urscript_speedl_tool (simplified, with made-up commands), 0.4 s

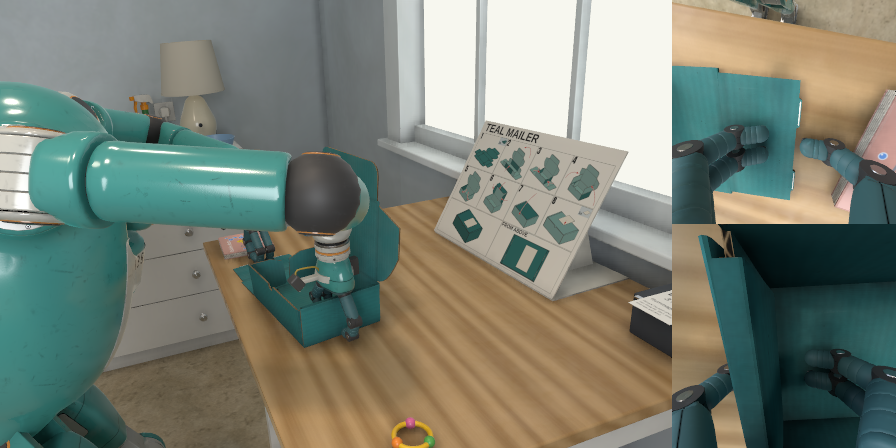R -31 522 869, 0 100 1, -48 -1 87, 39, tips 0 -29 130, 12 28 130, -12 27 130. L -214 522 1182, 7 99 -11, -48 13 87, 29, tips 0 24 129, 12 -22 131, -12 -23 131. Base. Camera 524, -2 34 94, 100 7 0

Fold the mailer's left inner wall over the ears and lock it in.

right: speedl(in_tool([0.000, 0.000, 0.000, 0.00, 0.00, 0.00]), a=5)
right: rq_move(165)
right: set_thumb([0.000, 0.000, 0.000])
right: set_index([0.000, 0.000, 0.000])
right: set_middle([0.000, 0.003, 0.000])
left: speedl(in_tool([0.000, -0.031, 0.004, 0.00, 0.00, 0.00]), a=5)
left: rq_move(219)
left: set_thumb([0.000, -0.005, 0.000])
left: set_index([0.000, 0.000, 0.000])
left: set_middle([0.000, 0.000, 0.000])
set_base([0.000, 0.000, 0.000])
